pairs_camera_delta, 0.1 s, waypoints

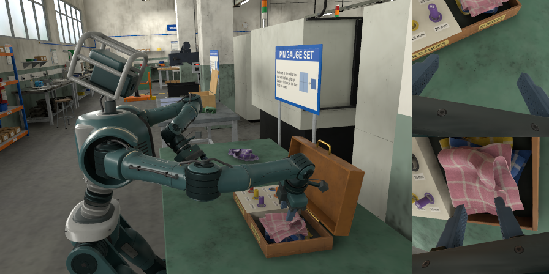R 262 241 1045, -2 76 65, 16 65 -75, 40. L -2 146 1186, 62 77 -14, -51 27 -82, 110. Base. Camera 634, -5 -96 -26

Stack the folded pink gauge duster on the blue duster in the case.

R: position x=-3 y=-41 z=+10 rotation rx=-14.2 ry=+2.4 rz=-1.7 | L: position x=+0 y=+0 z=+0
